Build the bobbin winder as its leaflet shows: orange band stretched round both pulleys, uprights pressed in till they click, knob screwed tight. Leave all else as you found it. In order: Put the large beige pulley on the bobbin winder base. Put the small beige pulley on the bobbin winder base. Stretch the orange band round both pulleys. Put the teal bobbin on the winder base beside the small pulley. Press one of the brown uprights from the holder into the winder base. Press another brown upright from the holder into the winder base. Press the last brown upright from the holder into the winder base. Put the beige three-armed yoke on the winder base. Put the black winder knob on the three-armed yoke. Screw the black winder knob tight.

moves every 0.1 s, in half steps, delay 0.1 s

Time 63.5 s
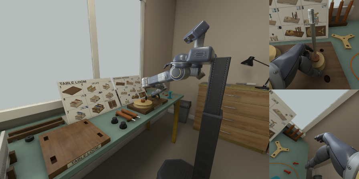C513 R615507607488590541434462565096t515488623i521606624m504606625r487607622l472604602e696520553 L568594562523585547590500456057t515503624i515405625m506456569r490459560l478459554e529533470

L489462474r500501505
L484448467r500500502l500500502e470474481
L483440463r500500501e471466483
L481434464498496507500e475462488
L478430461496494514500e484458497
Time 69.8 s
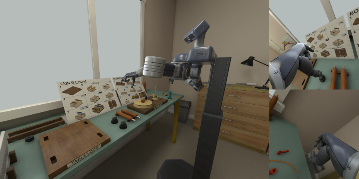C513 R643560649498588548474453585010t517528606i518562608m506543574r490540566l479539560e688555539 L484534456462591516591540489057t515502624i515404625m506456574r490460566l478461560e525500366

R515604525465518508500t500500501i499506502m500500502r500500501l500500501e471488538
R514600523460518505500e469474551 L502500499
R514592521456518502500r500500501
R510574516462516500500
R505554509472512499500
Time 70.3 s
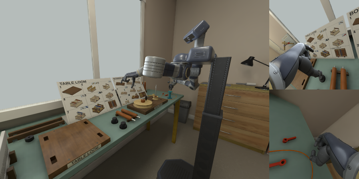C513 R648592656499599515494485599006t518532606i518563607m506543574r490540566l478539559e679551550 L485534457462591516591540489057t515502624i515404625m506456574r490460566l478461560e524500366

R503530503483506500500
hold
R503500497
hold
R501498497
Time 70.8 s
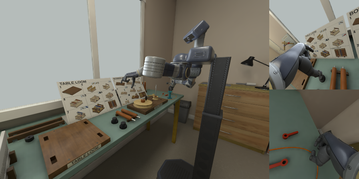C513 R648600657500600500500500600007t518532606i518563607m506543574r490540566l478539560e673547556 L485535457462591516591540489057t515502624i515404625m506456574r490460566l478461560e524500366

hold
R499498498
R497498499
R497498499
hold
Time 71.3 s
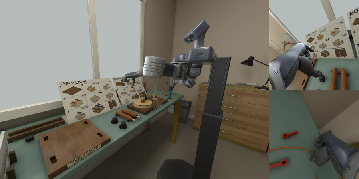C513 R648601657500600500500500600007t518532606i518563607m506543574r490540566l478539560e673547556 L484535457462591516591540489057t515502624i515404625m506456574r490460566l478461560e524500366

hold
R501514497500498500500
R501530496500496500500
R501536496
R501532497
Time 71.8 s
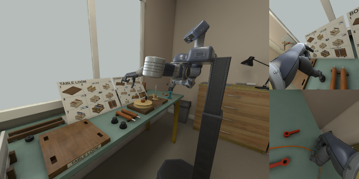C513 R648605657500600500498500600007t518532606i518563607m506543574r490540566l478539560e672548556 L485534457462591516591540489057t515502624i515404625m506456574r490460566l478461560e524500366

R501526497500500500500
R501520497t500504501i500497501
R501512497i500496501
Rt500504500i500495500
R501504496i500495500
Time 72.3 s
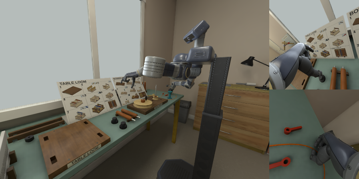C513 R648611657500600500498500600002t518535607i518560608m506543574r490540566l478539560e670549556 L485534457462591516591540489057t515502624i515404625m506456574r490460566l478461560e524500366

Ri501495500
Rt500501500i501496500
Rt500502500i501496500
Rt500503500i500496500
hold
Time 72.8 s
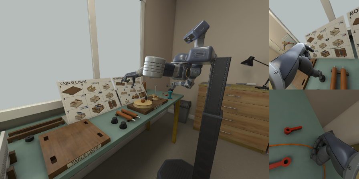C513 R648611657500600500498500600000t518537606i519554607m506543574r490540566l478539560e670549556 L485535456462591516591540489057t515502624i515404625m506456574r490460566l478461560e524500366

Rt500504500i500497500
Rt500504500i500496500
Rt500504500
Rt500505499
R503502497t501509494i502492495m500500498r500500499l500500499
R503494497t503518487i504484488m500500497r500500497l501500497
R503482497t504525480i505478481m500500497
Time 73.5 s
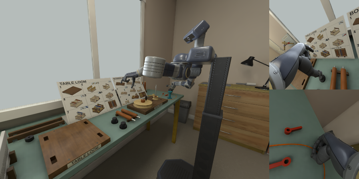C513 R648610657500600500498500600000t517540608i519552608m506543574r490540566l478539559e670549556 L484535456462591516591540489057t515502624i515404625m506456574r490460566l478461560e524500366

R501472496m500500497r500500497
R499468492501500502500t504524481m500500497r500500497l501501498e518494496
R495460485504500505500m500500497l501501498
R492450477507500508500m500500497r500500497l500500498
R488438466510500509500m500500497r500500497l500500498
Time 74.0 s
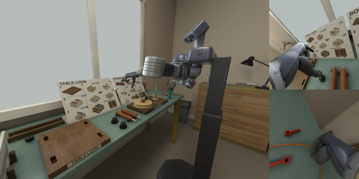C513 R647603655498600501498499600000t518540607i519552608m507543569r490540561l479540555e674549554 L485535457462591516591540489057t515502624i515404625m506456574r490460566l478461560e524500366

R487428456511500513500m500500497l500500498
R484424455512500515500m500500497r500501497l500501498
R484424455512500515500m500500497l500501498e526516464
R484426455512498515500m500501498e522514467
R484428453512498515500r500501499l500501499e517514469
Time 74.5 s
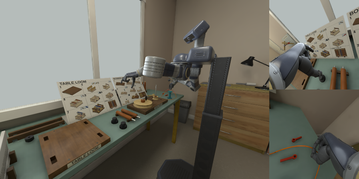C513 R643584645486598513499487599000t518540607i519552608m507544564r490541557l479541552e682556543 L485534456462591516591540489057t515502624i515404625m506456574r490460566l478461560e524500366

R482428453511500513500m500501499
R482428453509500514500r499501499
R480430450508500512500r499501499
R480432448508500510500
R479436446505500509500r500501499e508500493
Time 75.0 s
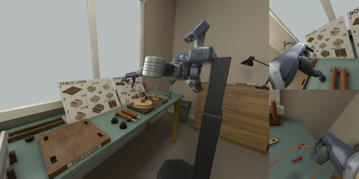C513 R638566634475594522501478597000t518540607i519552608m507545563r490542556l478542551e685560535 L484535457462591516591540489057t515502624i515404625m506456574r490460566l478461560e524500366

R478438442504498505500e510494499
R475440439503498503500e506492504
R475442439e504488511
R472446438e504484518
R471446436e504478524
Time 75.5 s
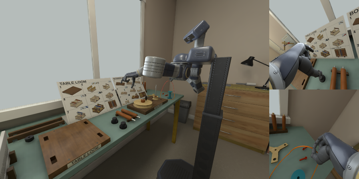C513 R630547616469591527502473596000t518540607i519552608m507545563r490543556l478542551e687559535 L484534456462591516591540489057t515502624i515404625m506456574r490460566l478461560e524500366

R471446436e504474530
R471446436e502468537
R474446437e498462543
R473446435e494456549
R471446436e492444556
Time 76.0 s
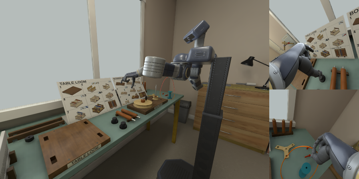C513 R623533601469591527502473596000t518540607i519552608m507545563r490543556l478542551e687551543 L484535456462591516591540489057t515502624i515404625m506456574r490460566l478461560e524500366

R473444440e506416555
R478436448e519384548
R484426459e526368538
R492420475e529366517
R499414492e533372497
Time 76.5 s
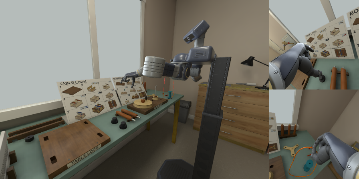C513 R615515584470591527502473596000t518540607i519552608m507545563r490543556l478542551e690525557 L484535457462591516591540489057t515502624i515404625m506456574r490460566l478461560e524500366

R501410497e528378482
R501412497501498502500e516400480
R497424499504492499500e504432486
R494440502506482494500
R489464504511470490500
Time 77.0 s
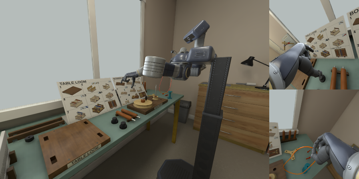C513 R615494583469591526501473596000t518540607i519552608m507545563r490543556l478542551e696495553 L484534456462591516591540489057t515502624i515404625m506456574r490460566l478461560e524499366

R482486504516462486500 L502498499
R482496504518460483500
R482498504518458483500e499526504
R482500504516458484500
R482502502515458482500
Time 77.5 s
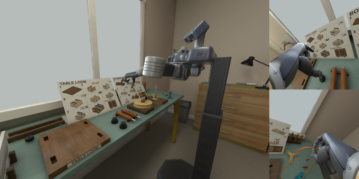C513 R610487584473592529467463587000t518540607i519552608m507545563r490543556l478542551e694499555 L484534457462591516591540489057t515502624i515404625m506456574r490460566l478461560e524500366

R482504502515458482500
R482504502515458482500
R482504502515458482500
R482506502515456482500
R482506504514456480500e482508510
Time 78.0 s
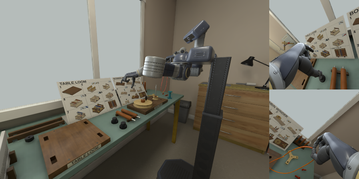C513 R604488586477592532426462556000t518540607i519552608m507545563r490543556l478542551e691506559 L484535456462591516591540489057t515502624i515404625m506456574r490460566l478461560e524500366

R484506503512458481500
R484508501512458481500
R484510501512458481500
R484510501512458479500
R484510501512458479500e479484512
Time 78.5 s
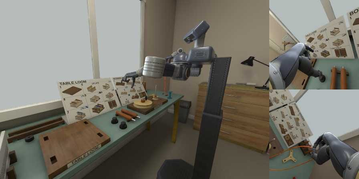C513 R599490587480592534405474516000t518540607i519552608m507545563r490543556l478542551e684507563 L485534456462591516591540489057t515502624i515404625m506456574r490460566l478461560e524500366

R485510501512458479500e482476508
R488512502512458479500
R488512502512458479500
R487514500512458479500
R487516500509458478500
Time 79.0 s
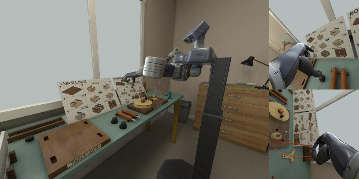C513 R595494588484592537403492479000t518540607i519552608m507545563r490543556l478542551e677503566 L485534456462591516591540489057t515502624i515404625m506456574r490460566l478461560e525500366

R490516501509458478500e464480512
R492516501509458478500e471472508
R494516500509460478500e472472505
R493514498508464480500e463488509
R495510498506472485500e463498511
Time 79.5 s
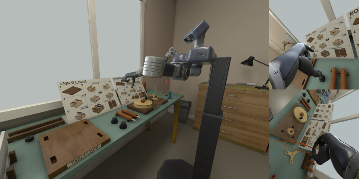C513 R591499589489591540423517439000t518540607i519552608m507545563r490543556l478542551e668498569 L484535456462591516591540489057t515502624i515404625m506456574r490460566l478461560e525500366

R497506499503484490500e479498505
R502502499
hold
hold
hold
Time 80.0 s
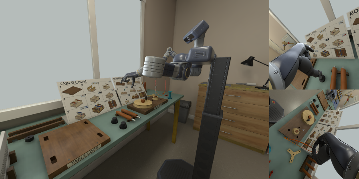C513 R590501589490591541433525430000t518540607i519552608m507545563r490543556l478542551e663497571 L484535456462591516591540489057t515502624i515404625m506456574r490460566l478461560e525499366

hold
R502500499
R504502499
hold
hold
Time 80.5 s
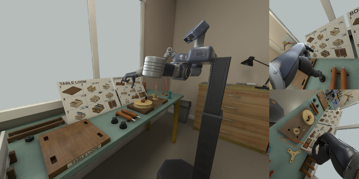C513 R590501589490591541433525430000t518540607i519552608m507545563r490543556l478542551e663497571 L484535456462591516591540489057t515502624i515404625m506456574r490460566l478461560e525499366

hold
R501498497
hold
hold
hold
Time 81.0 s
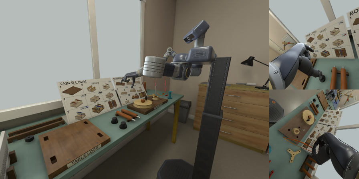C513 R590501589490591541433525430000t518540607i519552608m507545563r490543556l478542551e663497571 L484534456462591516591540489057t515502624i515404625m506456574r490460566l478461560e525499366

hold
hold
hold
hold
hold
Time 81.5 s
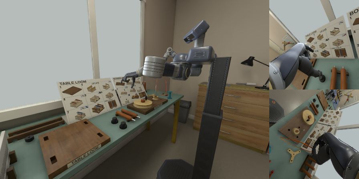C513 R590501589490591541433525430000t518540607i519552608m507545563r490543556l478542551e663497571 L484534456462591516591540489057t515502624i515404625m506456574r490460566l478461560e525499366

hold
hold
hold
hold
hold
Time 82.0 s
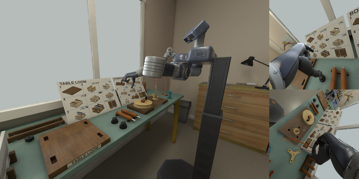C513 R590501589490591541433525430000t518540607i519552608m507545563r490543556l478542551e663497571 L484534456462591516591540489057t515502624i515404625m506456574r490460566l478461560e525499366

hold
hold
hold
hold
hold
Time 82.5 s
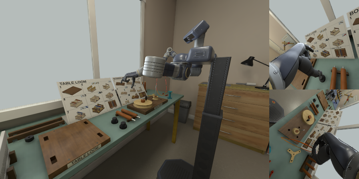C513 R590501589490591541433525430000t518540607i519552608m507545563r490543556l478542551e663497571 L484534456462591516591540489057t515502624i515404625m506456574r490460566l478461560e525499366

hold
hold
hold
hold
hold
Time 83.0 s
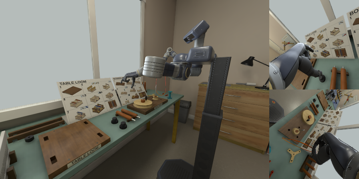C513 R590501589490591541433525430000t518540607i519552608m507545563r490543556l478542551e663497571 L484534456462591516591540489057t515502624i515404625m506456574r490460566l478461560e525499366

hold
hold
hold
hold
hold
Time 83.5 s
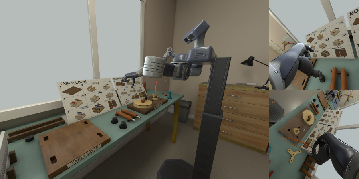C513 R590501589490591541433525430000t518540607i519552608m507545563r490543556l478542551e663497571 L484534456462591516591540489057t515502624i515404625m506456574r490460566l478461560e525499366

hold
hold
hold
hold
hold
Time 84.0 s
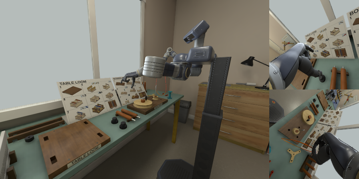C513 R590501589490591541433525430000t518540607i519552608m507545563r490543556l478542551e663497571 L484534456462591516591540489057t515502624i515404625m506456574r490460566l478461560e525499366

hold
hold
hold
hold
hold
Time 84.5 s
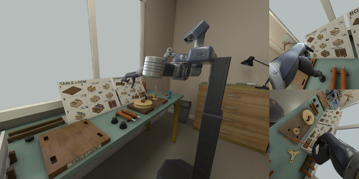C513 R590501589490591541433525430000t518540607i519552608m507545563r490543556l478542551e663497571 L484534456462591516591540489057t515502624i515404625m506456574r490460566l478461560e525499366

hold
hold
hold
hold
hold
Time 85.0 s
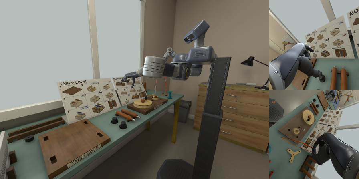C513 R590501589490591541433525430000t518540607i519552608m507545563r490543556l478542551e663497571 L484534456462591516591540489057t515502624i515404625m506456574r490460566l478461560e525499366

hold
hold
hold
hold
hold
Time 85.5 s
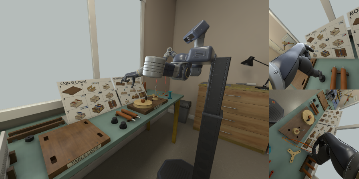C513 R590501589490591541433525430000t518540607i519552608m507545563r490543556l478542551e663497571 L484534456462591516591540489057t515502624i515404625m506456574r490460566l478461560e525499366

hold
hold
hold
R490506482499500503500
R476512468499498504500e500502500
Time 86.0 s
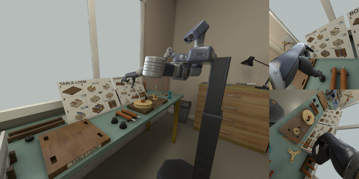C513 R590501589490591541433524430000t518540607i519552608m507545563r490543556l478542551e663497571 L484534456462591516591540489057t515502624i515404625m506456574r490460566l478461560e525499366

R467512461499498504500e506498498
R465512455498500505500e500500500
R464510451498498507500e492506503
R462508452498498507500e480506505
R463504454496498506500e479506505
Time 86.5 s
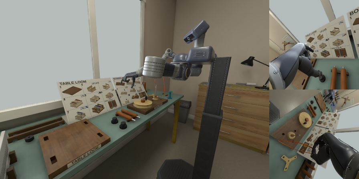C513 R580504577485591540433520429000t518540607i519552608m507545563r490543556l478542551e663498571 L484535456462591516591540489057t515502624i515404625m506456574r490460566l478461560e525500366

R463502454496498508500e480506505
R465500453496498508500
R465500453496498506500
R460500450496498508500
R458502447496498508500e472500503
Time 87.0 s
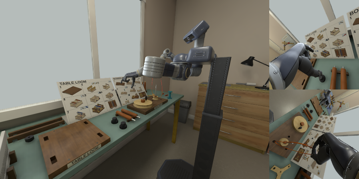C513 R569505564479591536433514427000t518540607i519552608m507545563r490543556l478542551e656499572 L484534456462591516591540489057t515502624i515404625m506456574r490460566l478461560e525500366

R455504444494498508500e465506504
R454504442493498509500e453516504
R453506442492498507500e452510502
R452506440494498508500
R454508442494498508500
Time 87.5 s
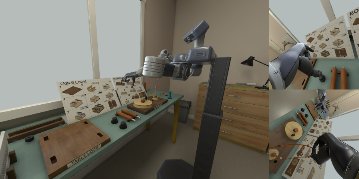C513 R555507548472591530434505425000t518540607i519552608m507545563r490543556l478542551e646500573 L484534456462591516591540489057t515502624i515404625m506456574r490460566l478461560e525499366

R454512442492498507500
R455524444492498503500e454506495
R456538447493500498500e460504495
R461550454494500496500
R467562459493500492500
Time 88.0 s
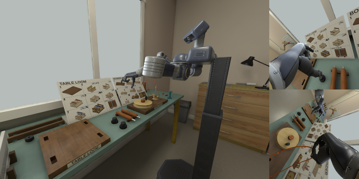C513 R541514533471592524434499425000t518540607i519552608m507545563r490543556l478542551e633502572 L484534456462591516591540489057t515502624i515404625m506456574r490460566l478461560e525500366

R469568460492500490500
R468568462494502489500
R468568462494502489500t504524481e457518487
R468568462494500489500
R469568464494500489500
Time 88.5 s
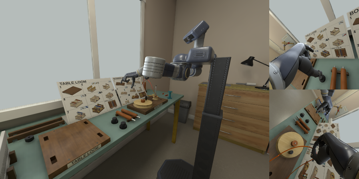C513 R532534522481596518434501425000t518540607i519552608m507545563r490543556l478542551e622508569 L484535456462591516591540489057t515502624i515404625m506456574r490460566l478461560e525500366

R470568462494502487500
R471568464495502487500e454520476
R473568465499500485500e452516472
R474566467500500483500e448518467
R474566469500502481500e447518463
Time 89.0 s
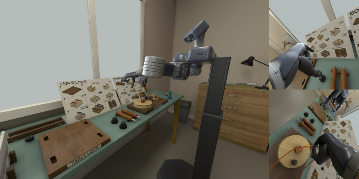C513 R523553511495599515434508425000t518540607i519552608m507545563r490543556l478542551e609514563 L484535456462591516591540489057t515502624i515404625m506456574r490460566l478461560e525499366

R477566470500502481500e452512464
R477564470500500483500
R481560475502500487500
R485556480503500490500
R488552483502500493500
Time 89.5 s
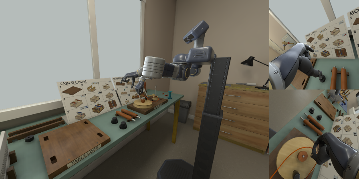C513 R517570504511598516435519426000t518540607i519552608m507545563r490543556l478542551e595519552 L484535456462591516591540489057t515502624i515404625m506456574r490460566l478461560e525500366

R493548486502500495500
R495548487503500497500
R494548489e486516479
R494542489502500499500
R497536491
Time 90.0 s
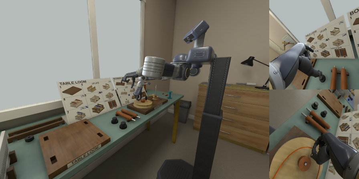C513 R514585500516597518437524427000t518540607i519552608m507545563r490543556l478542551e590524545 L484535456462591516591540489057t515502624i515404625m506456574r490460566l478461560e525499366

R500520494
hold
hold
hold
hold
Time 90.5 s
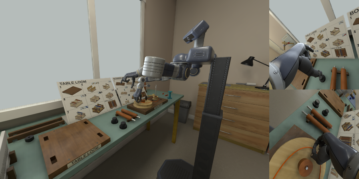C513 R513589499516597518437525427000t518540607i519552608m507545563r490543556l478542551e589526543 L484535456462591516591540489057t515502624i515404625m506456574r490460566l478461560e525499366

R504498501
hold
R504498501
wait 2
R504498499
R513500487
R521502476
R526502470
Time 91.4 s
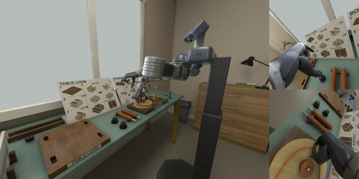C513 R515589497516597518437525427000t518540607i519552608m507545563r490543556l478542551e589527543 L484535456462591516591540489057t515502624i515404625m506456574r490460566l478461560e525499366

R527502469
R527502469e501498502
R527502467
R526502470
R528504471
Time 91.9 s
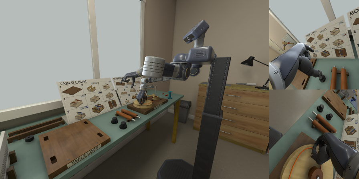C513 R521590488516597518437525427000t518540607i519552608m507545563r490543556l478542551e590527544 L484535456462591516591540489057t515502624i515404625m506456574r490460566l478461560e525499366

R535502477
R539502484
R540504488e508496512
R540504488e508496512
R540502488
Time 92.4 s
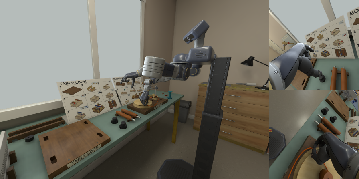C513 R530592483516597519437525427000t518540607i519552608m507545563r490543556l478542551e593528547 L484535456462591516591540489057t515502624i515404625m506456574r490460566l478461560e524499366

R536504488
R518512490
R497520491
R476520491502500499500
R460514495
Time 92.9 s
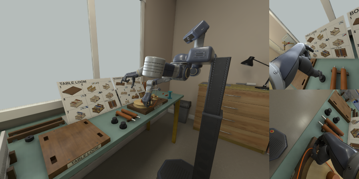C513 R535595480516597518437525427000t518540607i519552608m507545563r490543556l478542551e594530547 L484534456462591516591540489057t515502624i515404625m506456574r490460566l478461560e525500366

R447506495
R440500497
R438498504501502502500
R438498511499504503500e472494461
R438498517499506503500e474490462
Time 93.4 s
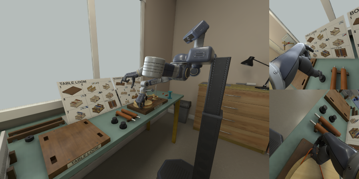C513 R518597480517597519436526428000t518540607i519552608m507545563r490543556l478542551e587530538 L484535456462591516591540489057t515502624i515404625m506456574r490460566l478461560e524500366

R441498525501510502500t503521484i504481485l500500499
R445500532501518502500t503521485i504482486
R447500537501528502500t504523483i505480484
R452500546501534502500t504525480i505478481
R456500551501540504500
